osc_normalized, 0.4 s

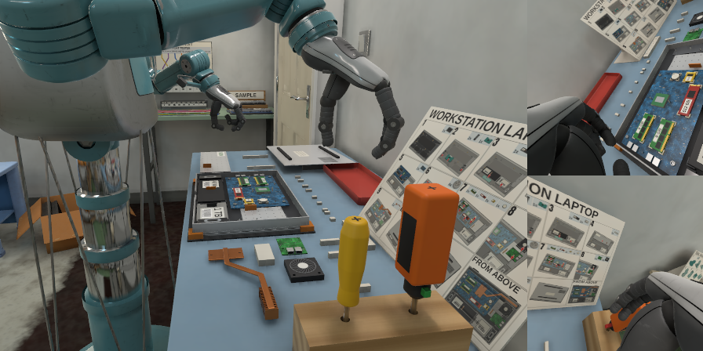R 465 -456 247, 2 6 -100, 68 -73 -3, 61, tips 15 9 125, 21 85 126, 4 85 125. L 330 138 154, 0 0 -100, -91 42 0, 11, tips 18 -28 106, 17 -65 107, 6 -44 74. Base. Camera 267 -908 348, 15 94 -30, 99 -16 0

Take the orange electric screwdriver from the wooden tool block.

[0.070, -0.280, 0.044, -0.018, 0.024, -0.432, -0.29, 0.000, 0.000, 0.000, 0.000, 0.000, 0.000, 0.000, 0.000, 0.000, 0.000, 0.000, 0.000, 0.000, 0.000, 0.000, 0.75, 0.000, 0.000, 0.000, 0.000, 0.000, 0.000, 0.000, 0.000, 0.000, 0.000, 0.000, 0.000]
